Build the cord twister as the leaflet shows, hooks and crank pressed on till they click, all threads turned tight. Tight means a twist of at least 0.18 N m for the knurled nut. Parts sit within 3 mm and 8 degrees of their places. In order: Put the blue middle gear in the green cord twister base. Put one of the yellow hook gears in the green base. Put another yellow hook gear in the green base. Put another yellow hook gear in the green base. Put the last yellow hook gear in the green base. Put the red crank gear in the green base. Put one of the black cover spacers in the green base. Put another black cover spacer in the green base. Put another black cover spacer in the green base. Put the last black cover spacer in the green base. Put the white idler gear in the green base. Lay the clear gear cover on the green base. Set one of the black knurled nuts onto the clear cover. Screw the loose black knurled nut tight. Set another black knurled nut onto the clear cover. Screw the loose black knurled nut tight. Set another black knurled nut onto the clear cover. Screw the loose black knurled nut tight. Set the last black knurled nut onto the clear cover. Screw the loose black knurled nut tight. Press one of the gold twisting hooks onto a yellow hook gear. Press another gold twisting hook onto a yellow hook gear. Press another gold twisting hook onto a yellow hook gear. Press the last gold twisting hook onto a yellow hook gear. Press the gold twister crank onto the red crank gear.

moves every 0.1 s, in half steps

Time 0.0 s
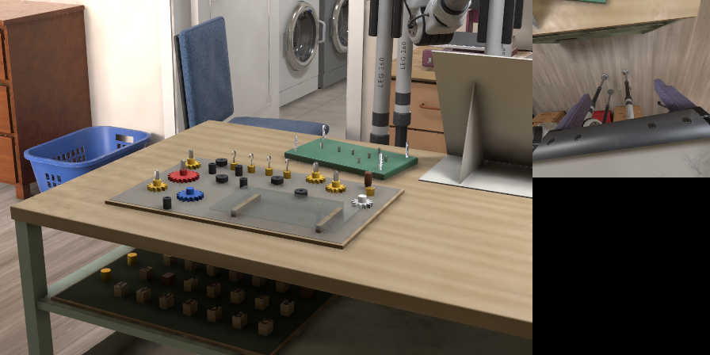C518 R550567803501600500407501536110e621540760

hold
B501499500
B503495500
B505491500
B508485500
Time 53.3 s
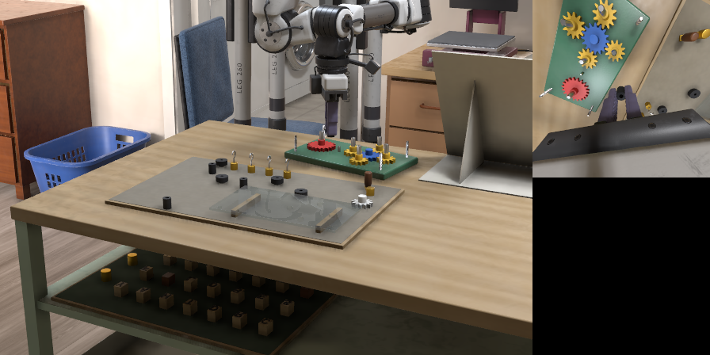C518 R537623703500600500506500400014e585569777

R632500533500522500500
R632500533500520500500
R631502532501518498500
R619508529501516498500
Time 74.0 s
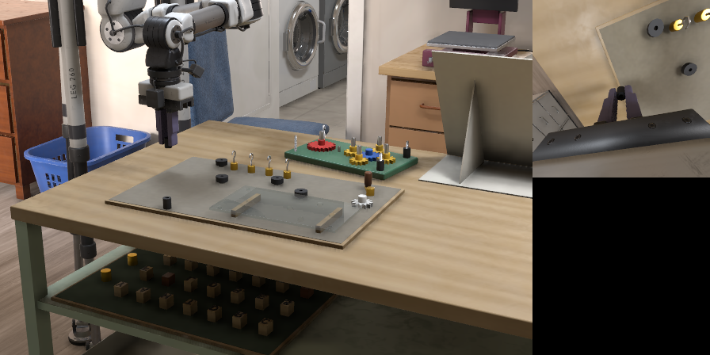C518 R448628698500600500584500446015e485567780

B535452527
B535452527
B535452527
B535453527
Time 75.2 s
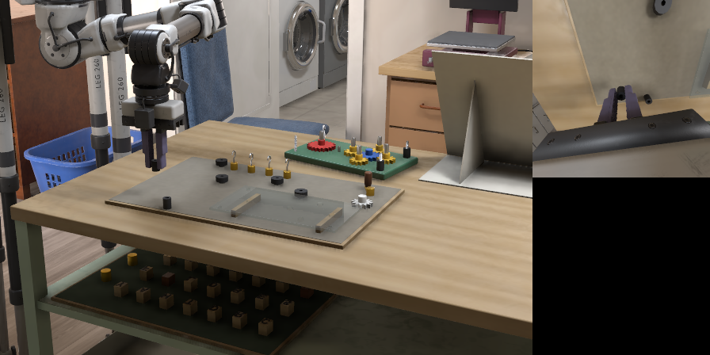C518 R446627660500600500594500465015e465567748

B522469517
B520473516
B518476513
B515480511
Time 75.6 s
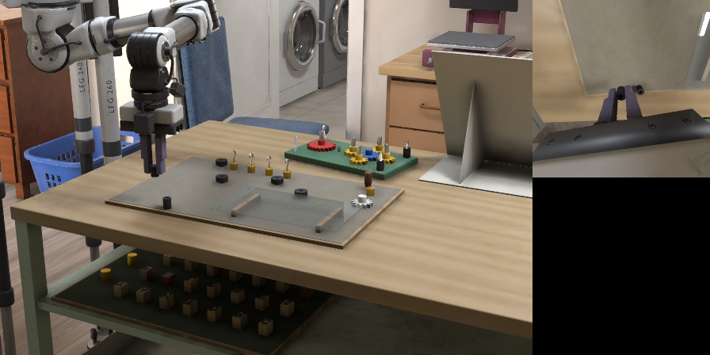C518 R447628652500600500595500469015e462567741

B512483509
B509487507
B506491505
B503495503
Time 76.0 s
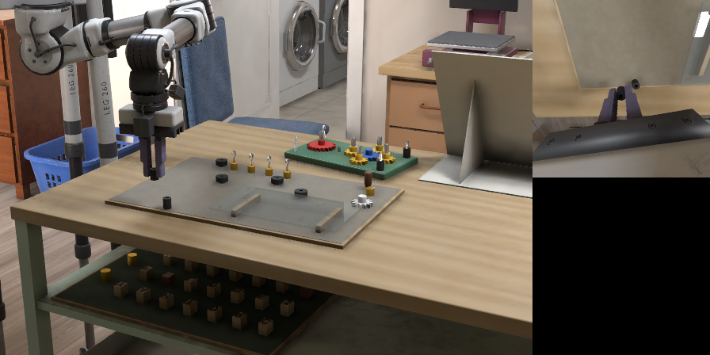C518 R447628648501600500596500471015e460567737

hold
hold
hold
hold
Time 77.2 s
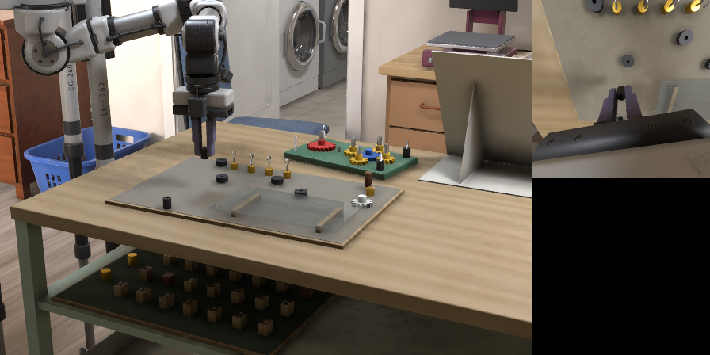C518 R472625674500600500596500474015e462566762

R599502610
R601500611500498500500
R600500613500498500500
R598500612
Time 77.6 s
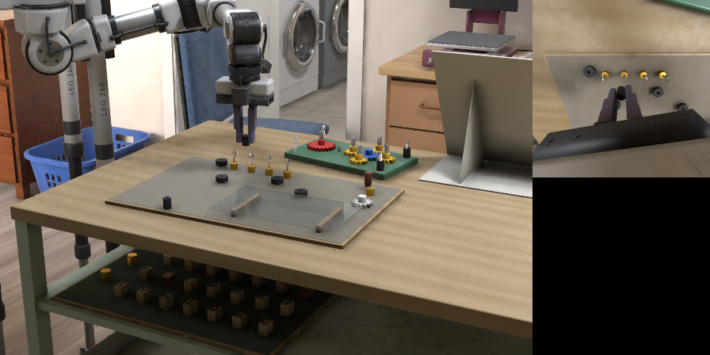C518 R491625696500600500597500475015e460568779

R596502611501498498500
R596502611
R594500610500498500500
R593500609500498500500
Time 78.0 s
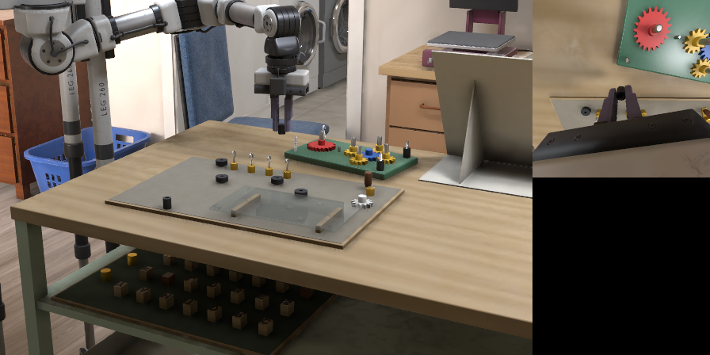C518 R510625718500600499597500476015e457570790

R590500610
R588502609501498498500
R582504600
R570506586502498501500
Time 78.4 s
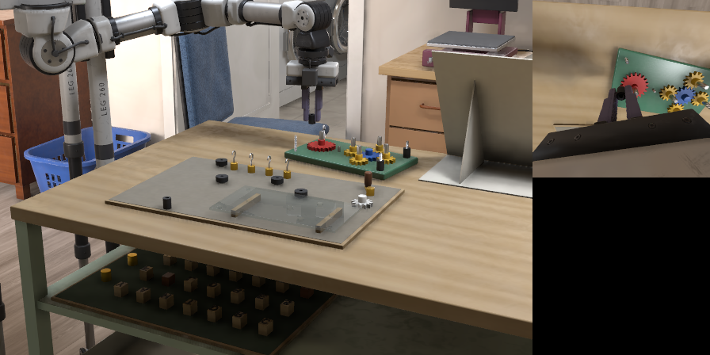C518 R528625739500600499597500477015e456572794

R551508561
R531508537
R515506516501500498500
hold
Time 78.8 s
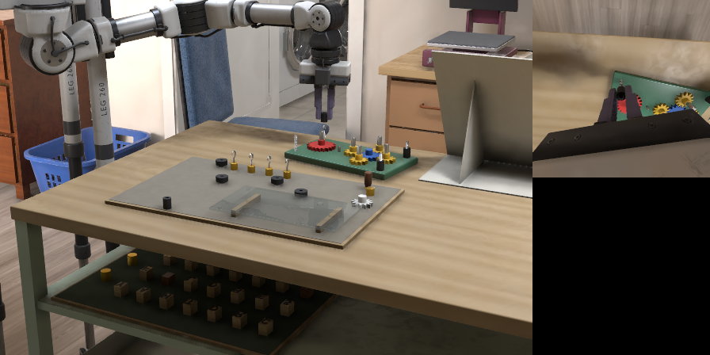C518 R533627746500600500597500478015e456573793

hold
hold
R498504499
R498508499
R498512499
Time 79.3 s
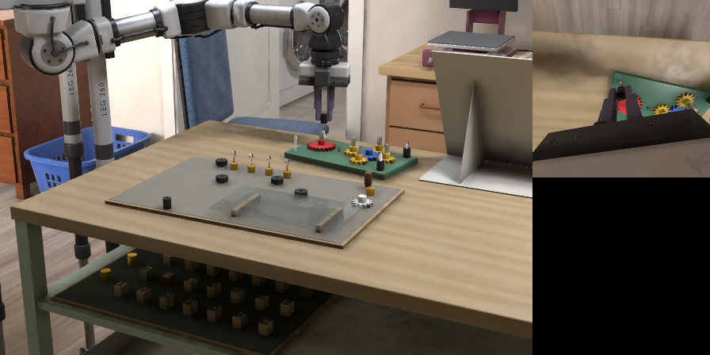C518 R533628746500600500597500478015e456574793

R499516497
R498526499
R500536500
R500542500
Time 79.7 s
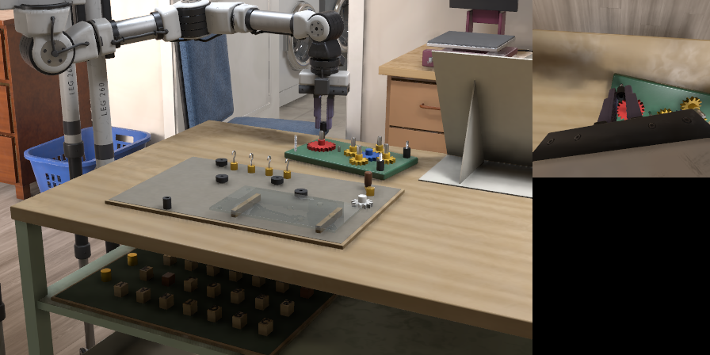C518 R533633746500600500597500478015e457576794

R501540498
R500526500
R500510500
hold
hold
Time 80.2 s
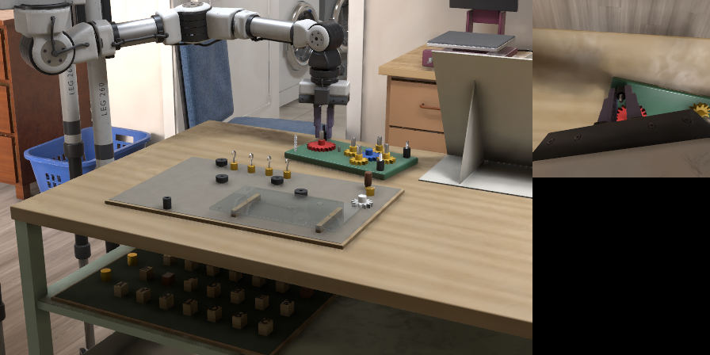C518 R533638746500600500597500478015e457579794

R500500500500500500513
hold
hold
hold
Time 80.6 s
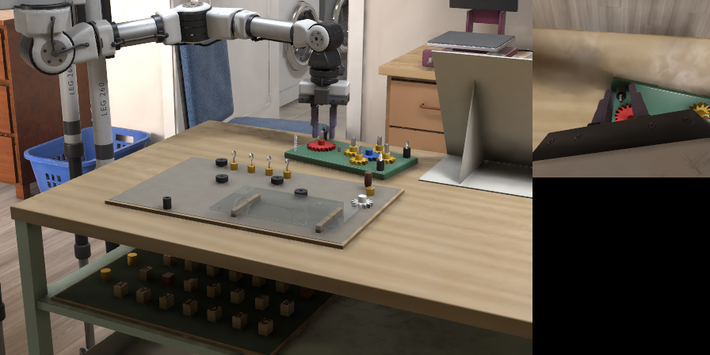C518 R533638746500600500597500478028e457579794

R500492500
R500480500
R499456497
R494432493500498500500
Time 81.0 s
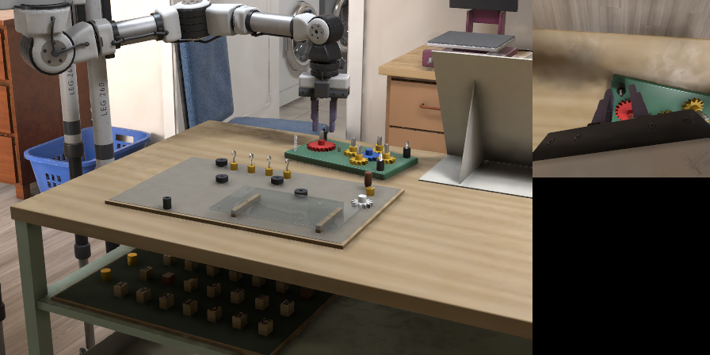C518 R533634746500600500597500478028e457577794

R477432469500494500500
R449458434500486500500
R426486404500480500500
R418498391500476500500
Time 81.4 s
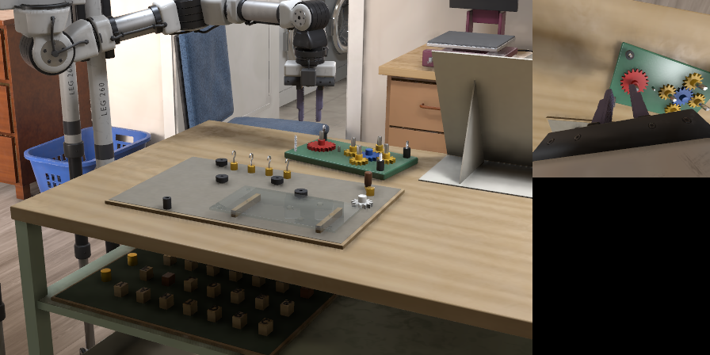C518 R522624732501600500599499488028e456571793

R416500391500474500500
R416502391500472500500
R416500391500472500500
R416500391499472502500
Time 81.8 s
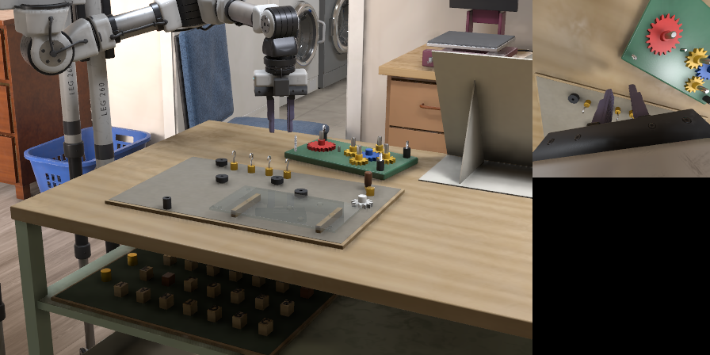C518 R506625710501600501600499507028e457568788

R416500391499470502500
R418500391497470501500
R418500391498470499500
R416500392500470500500
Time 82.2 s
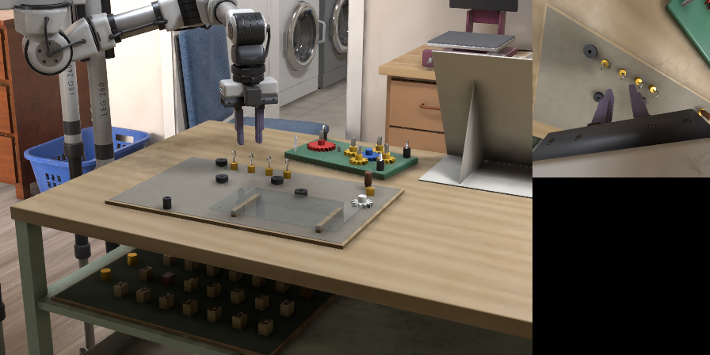C518 R489625689501600500596499527028e460565776

R416500392500470500500e512494417
R416500391500472500500
R418500391497472501500
R416500392497472501500
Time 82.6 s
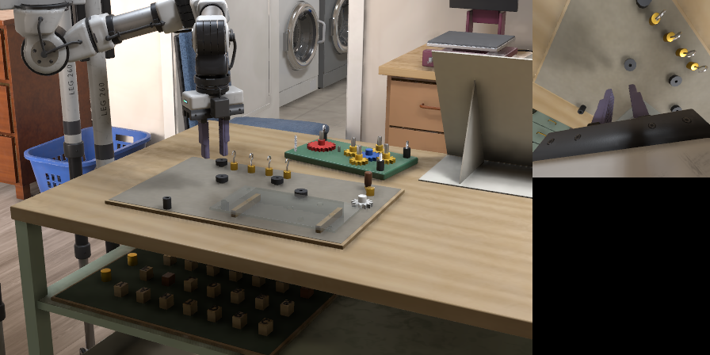C518 R472625667500600500589500546028e462564759

R417500393498474499500
R416500392500476500500
R424510403500478500500
R441526424500482500500
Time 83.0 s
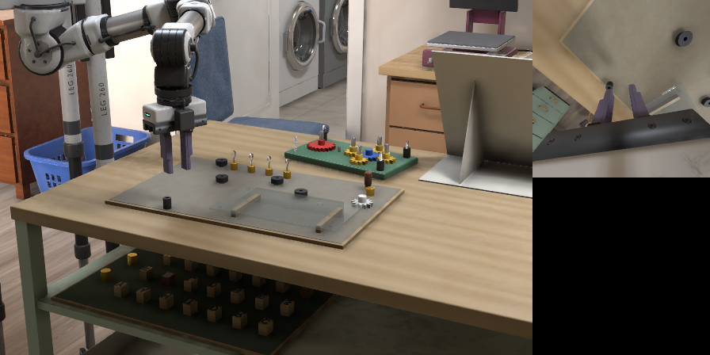C518 R456626647500600500580500560028e460563739

R463538452500488500500
R484538477
R496526494
R502514501
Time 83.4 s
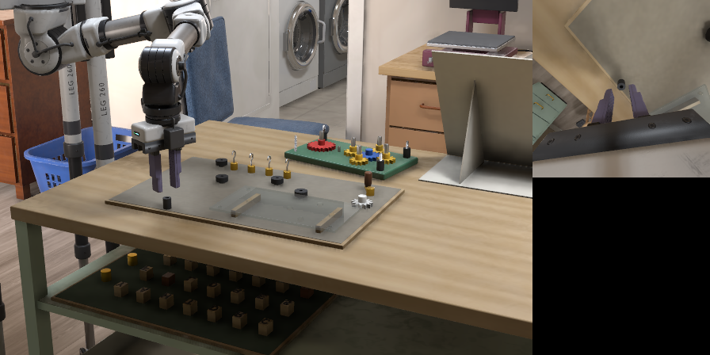C518 R453632642500600501578500563028e459566732

hold
hold
hold
R499506502
R499514502
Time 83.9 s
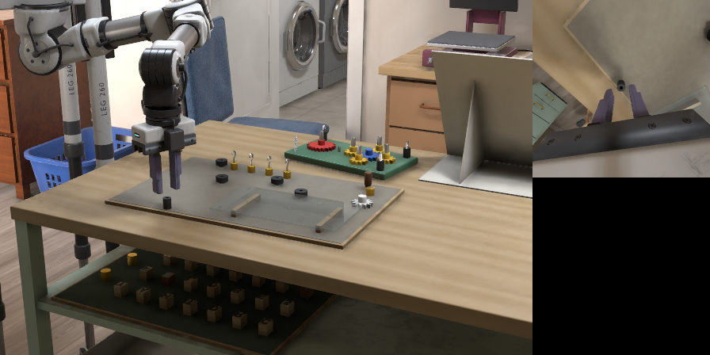C518 R453633643500600500578500562028e459566732

R499526502
R500534500
R500532500
R500522500500500500472
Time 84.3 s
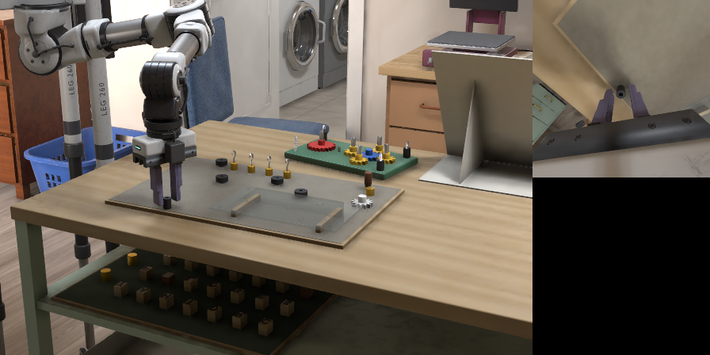C518 R453639643500600500578500563028e460569732

R500510500
hold
hold
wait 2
R500498500
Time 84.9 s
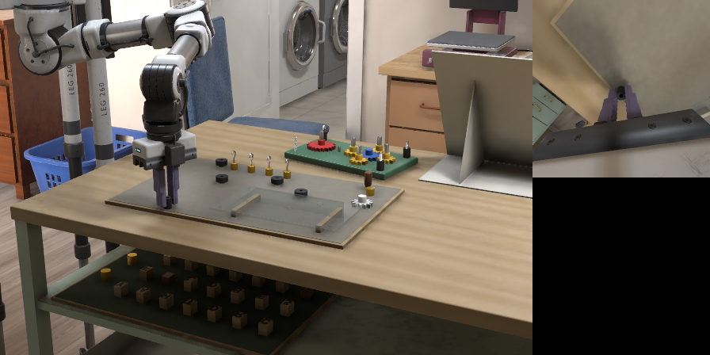C518 R453640643500600500578500563015e460570732

R500486500
R502470501
R511444514
R526428534500502500500
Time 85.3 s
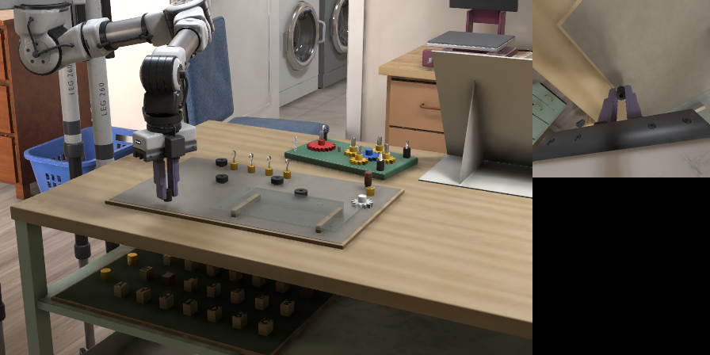C518 R454634644500600500578500562015e459567733

R551436566
R573460594
R586482609
R586494613502502501500
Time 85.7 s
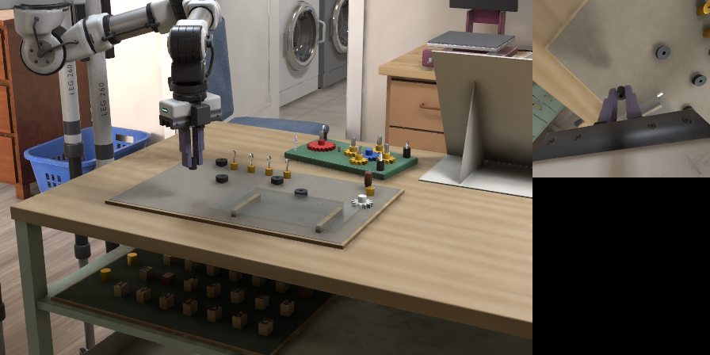C518 R467625660500600500579500562015e461562750

R585500612
R586500613500502500500
R587500611500502500500
R586500613500502500500
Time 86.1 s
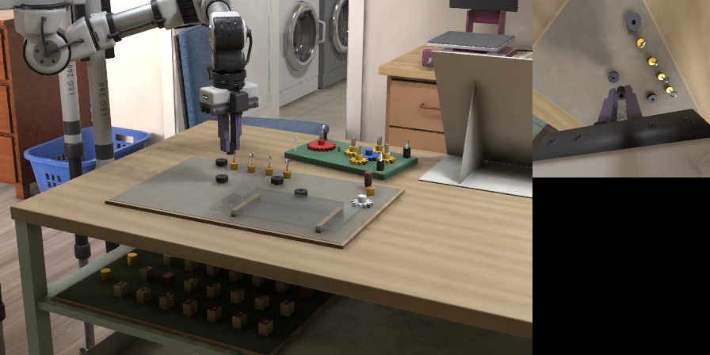C518 R484625682500600500580500560015e461563769

R586502613
R586502613500502500500
R586500613
R585500610
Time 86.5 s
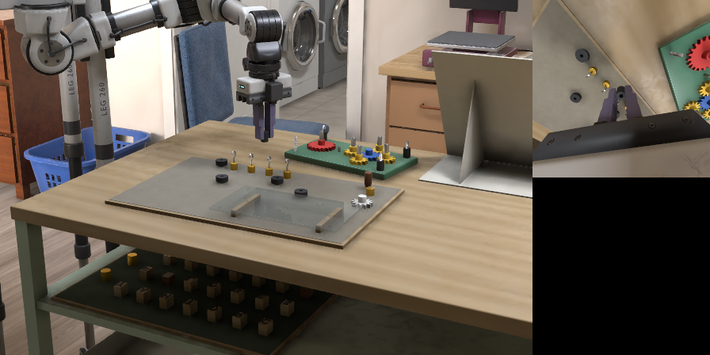C518 R501625705500600499581501559015e458565784

R578502602
R567506588501502498500
R547508564
R529508538
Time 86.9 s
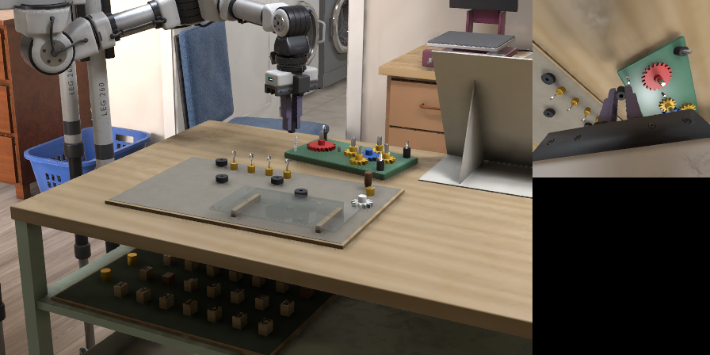C518 R514626721500600499581500559015e456567791

R514506518
hold
R500500500
hold
hold
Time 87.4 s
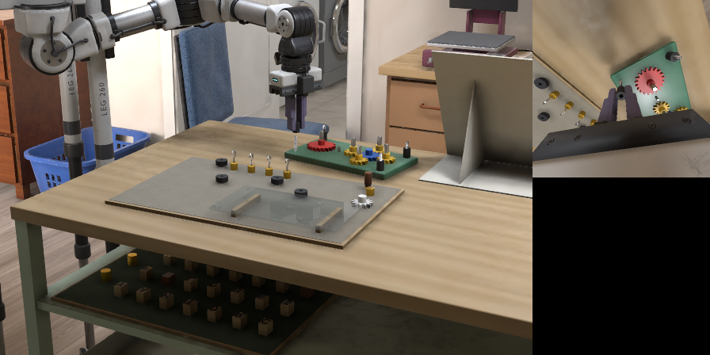C518 R516627724501600500581500559015e456567792

R498504499
R498510499
R498514499501500503500
R500518500
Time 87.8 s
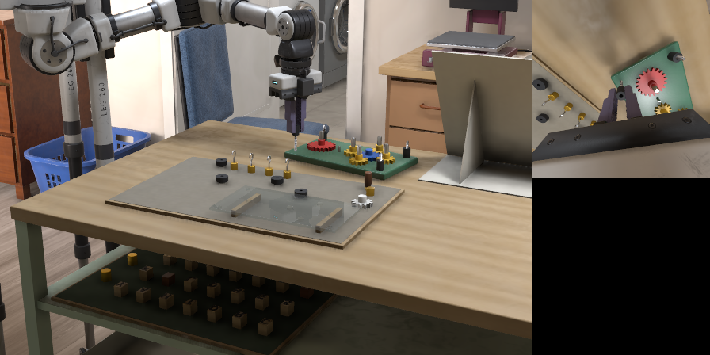C518 R516628724500600500581500558015e456568792

R500526500
R500536500
R500542500
R500540500
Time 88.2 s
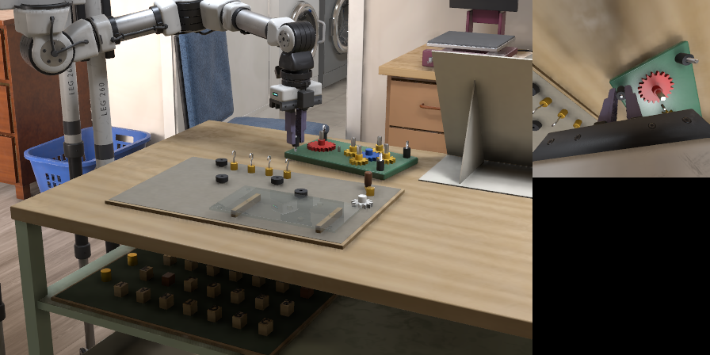C518 R516635724499600500581500559015e457571792

R500526500
hold
R500500500
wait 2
R500500500500500500513
hold
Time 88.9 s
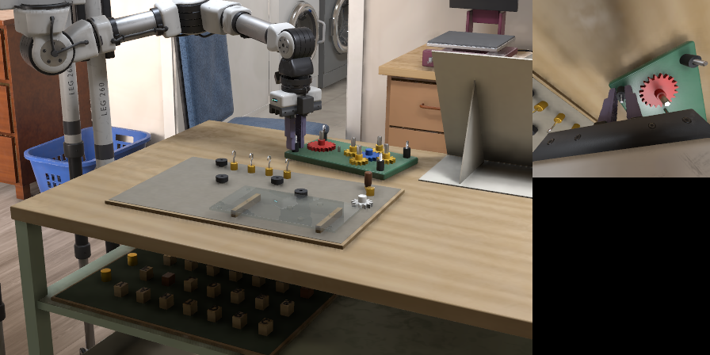C518 R516638724499600500581501559015e457573792

hold
hold
hold
hold
R500494500
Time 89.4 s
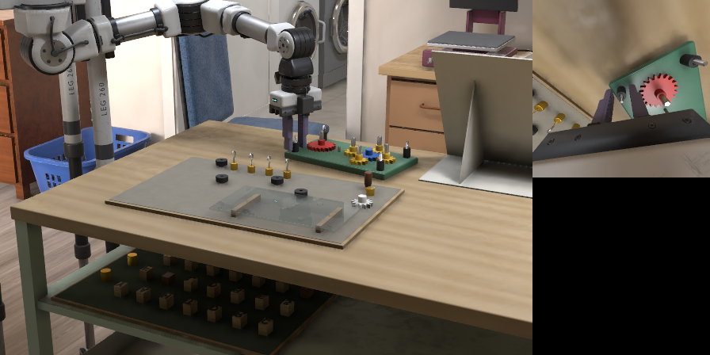C518 R516638724499600500581501559028e457573792

R500482500
R505464489497500496500e498492499
R512446470493498492500
R522446438487498490500
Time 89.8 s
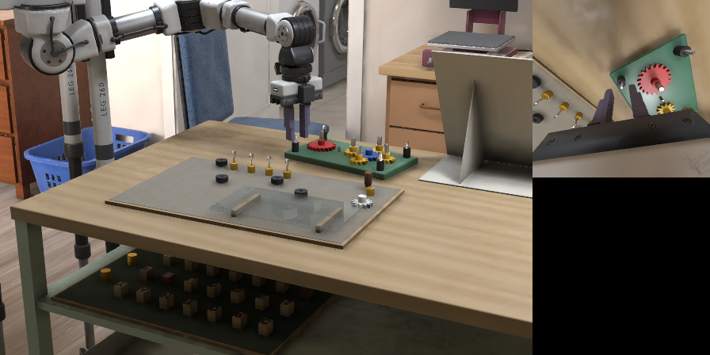C518 R517630721503600497581500559028e457571791

R536458404483496485500
R543478379478496481503
R547492370476496480500
R548498368474496479500
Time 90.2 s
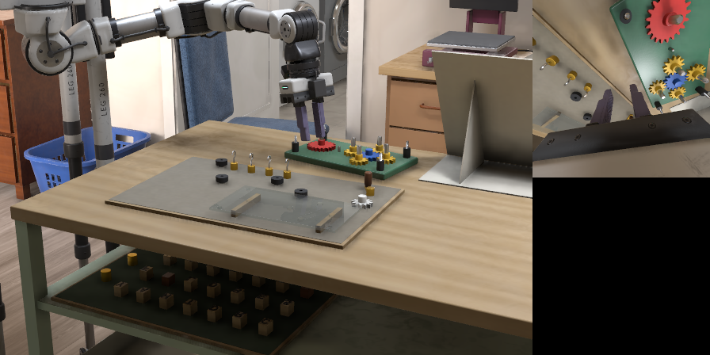C518 R526625697515597482579499561031e461571780

R548500368473496477500
R548500368473494477500
R548498368473496477500
R548498368474496479500
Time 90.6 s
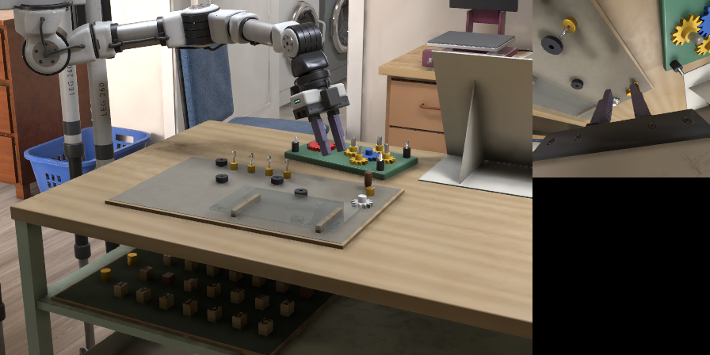C518 R535625671529590466577499564031e464576765

R547498370474496479500
R544500377477496483500
R539502392481498484500
R529504419486498487500
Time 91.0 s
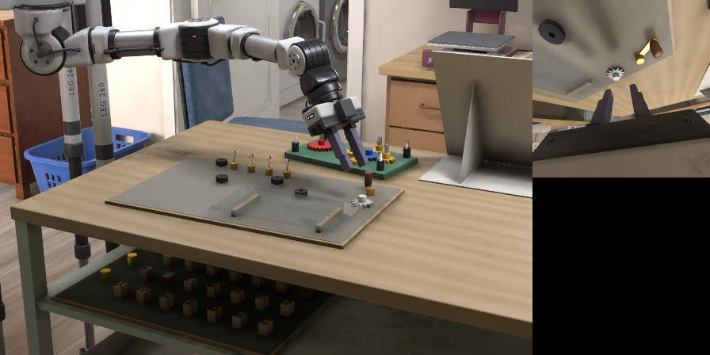C518 R543624650538581456576500565031e464581746

R520508448
R513506473
R506504487
hold
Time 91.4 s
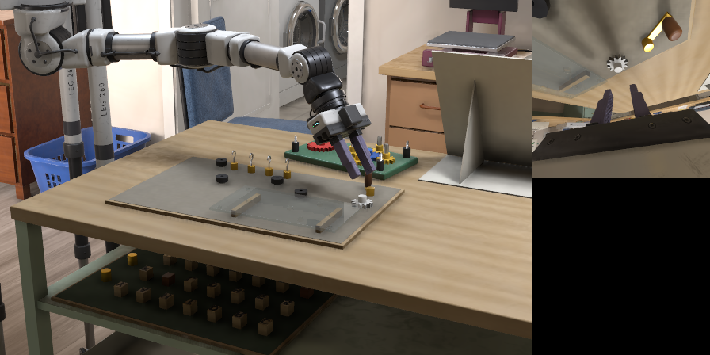C518 R546625643541579454575500566031e463583738

hold
hold
R502508501
R502518501
R503532499
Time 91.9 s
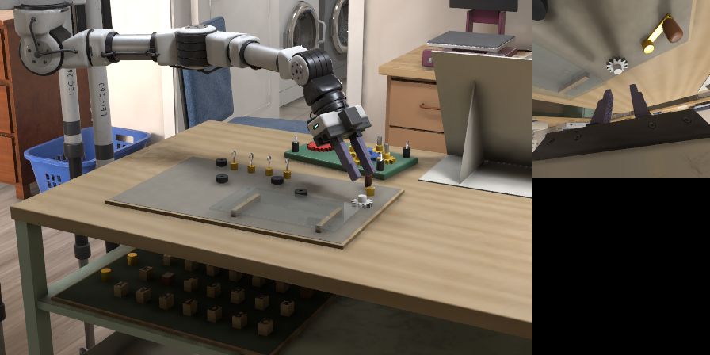C518 R546626643541579454575500566031e463584738

R503540499
R501542498
R500540500
R500532500
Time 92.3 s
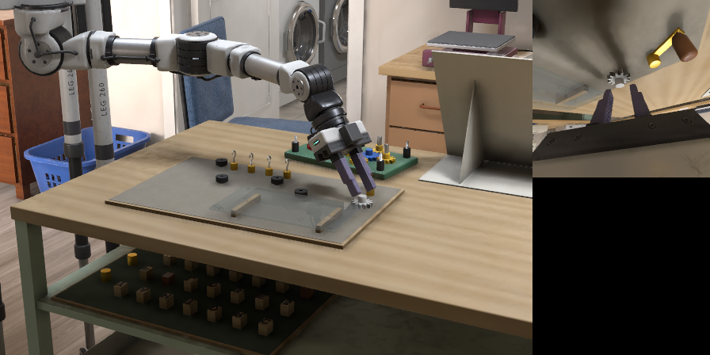C518 R546635642541579454575500566031e463588738

R500524500500500500469
hold
R500504500
hold
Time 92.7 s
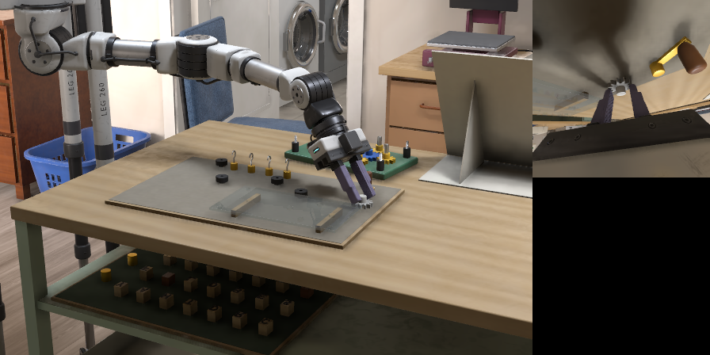C518 R546638642541578453575500566029e463589738

hold
hold
R500502500
R499492502
R497480507
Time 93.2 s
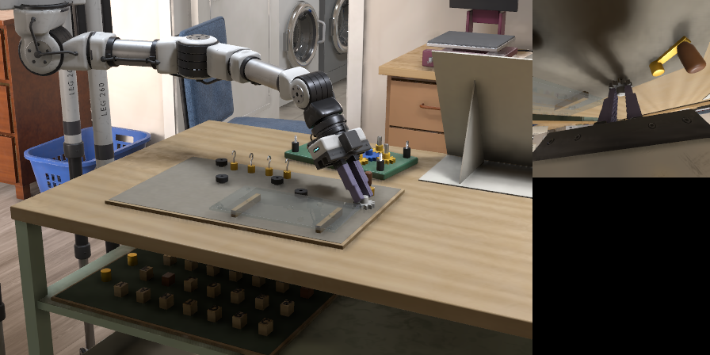C518 R546637643541579453575500566015e463589738

R488468530
R475466559
R460474590
R450486607
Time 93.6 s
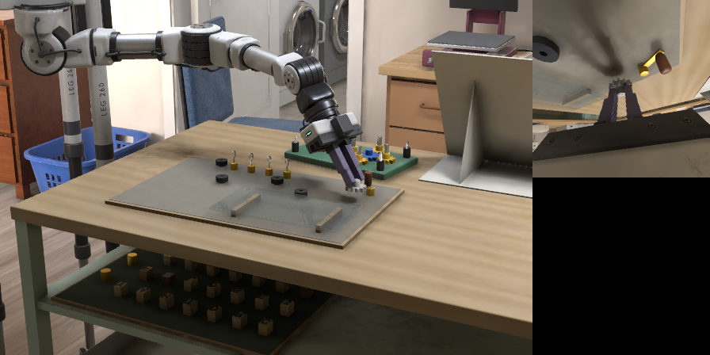C518 R542632653541578454575499566015e465584753

R446494616
R446498616
R451502605499500502500
R456504590
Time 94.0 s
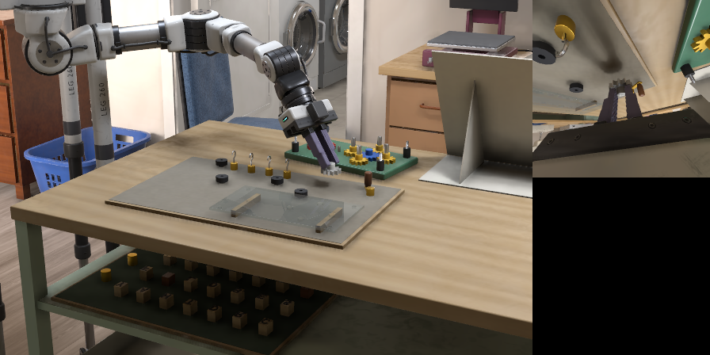C518 R531631675541578454575500566015e462581780

R469508563
R481508540
R492506516
hold
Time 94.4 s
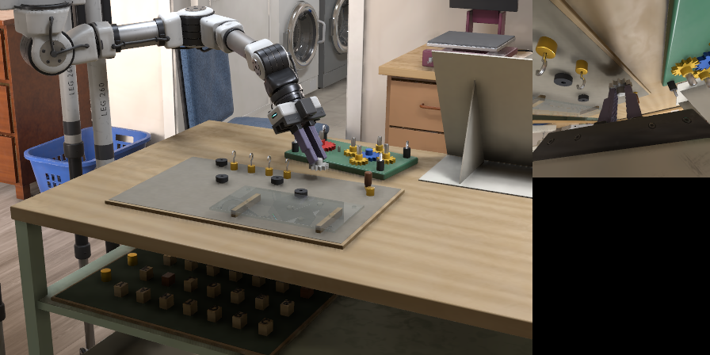C518 R527632684541578454575500566015e458581790

hold
R500508500
R499518502
R500526500502500501500
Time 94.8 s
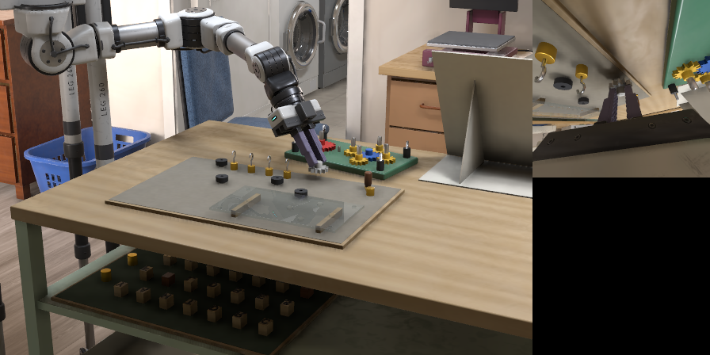C518 R526635685541579454575500566015e459581790

R500526500
R501522498
R500516500
R500508500
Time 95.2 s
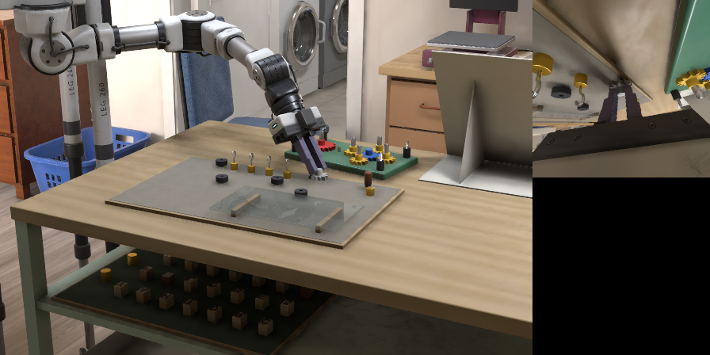C518 R527638684541579454575500566015e459583790

hold
hold
R499506502502500501515
hold
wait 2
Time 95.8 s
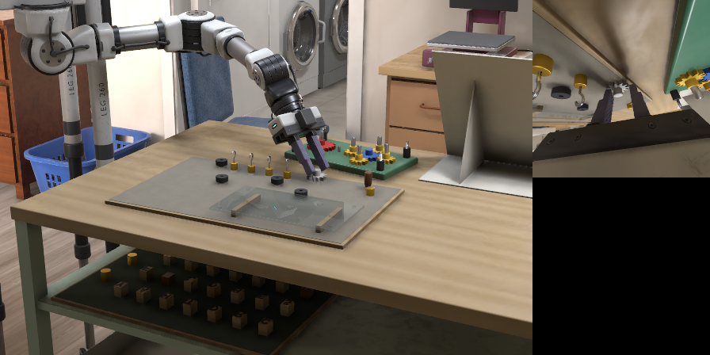C518 R527638685541579454575500566029e459583790

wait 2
R500502500502500501500
R498492499505500504500
R496480503517502515500
R495468506537504530500
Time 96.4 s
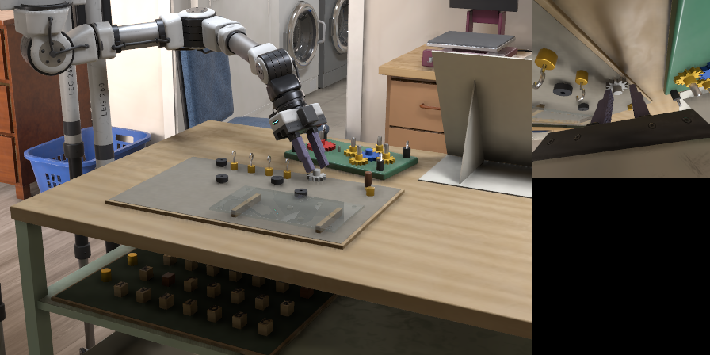C518 R526636685535585460576499566030e459581788

R495466506551504541500
R495472502557506548500
R496484498550504543500
R501496494539504534500
